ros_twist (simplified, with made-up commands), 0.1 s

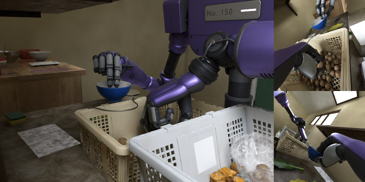R 562 -287 156, 38 66 -64, 32 56 77, 5, tips 26 65 217, 41 95 219, 11 97 219, -18 75 98, -39 73 89. L 555 81 45, 1 0 -100, -64 76 0, 29, tips 27 -56 217, 41 -111 219, 11 -110 218, -17 -70 108, -37 -70 97. Camera 1055 627 395, -54 -80 -25, -83 56 0

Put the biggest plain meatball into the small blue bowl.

right_twist: {linear: {x: 0.000, y: 0.000, z: 0.000}, angular: {x: 0.00, y: 0.00, z: 0.00}}
right_gripper: {position: 0.000}
right_thumb: {thumb_x: 0.000, thumb_y: 0.000, thumb_z: 0.000}
right_index: {index_x: 0.000, index_y: 0.000, index_z: 0.000}
right_middle: {middle_x: 0.000, middle_y: 0.000, middle_z: 0.000}
right_ring: {ring_x: 0.000, ring_y: 0.000, ring_z: 0.000}
right_little: {little_x: 0.000, little_y: 0.000, little_z: 0.000}
left_twist: {linear: {x: -0.012, y: 0.026, z: 0.129}, angular: {x: 0.00, y: 0.00, z: 0.00}}
left_gripper: {position: 0.013}
left_thumb: {thumb_x: 0.001, thumb_y: 0.014, thumb_z: -0.002}
left_index: {index_x: 0.000, index_y: 0.000, index_z: 0.000}
left_middle: {middle_x: 0.000, middle_y: 0.000, middle_z: 0.000}
left_ring: {ring_x: 0.001, ring_y: -0.002, ring_z: -0.018}
left_little: {little_x: 0.001, little_y: -0.005, little_z: -0.016}
